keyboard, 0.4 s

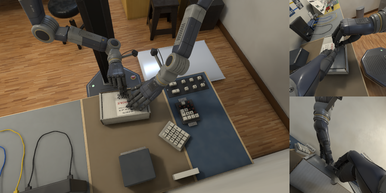R -88 682 381, 12 64 -76, 15 -77 -62, 0, tips 15 42 123, 24 51 125, 6 51 125, -10 43 56, -22 41 51. L 26 706 398, 2 96 27, 82 -17 54, 34, tips 56 -104 74, 27 -145 95, 8 -162 89, -13 -153 86, -40 -123 85. Base. Camera 768, 1 88 47, 100 -2 0

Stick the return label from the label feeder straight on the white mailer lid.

R> thumb -1 -7 6 index 2 4 3 middle 1 3 3 L> x16 index 0 0 1 middle -2 6 7 ring 0 2 3 little -1 0 0
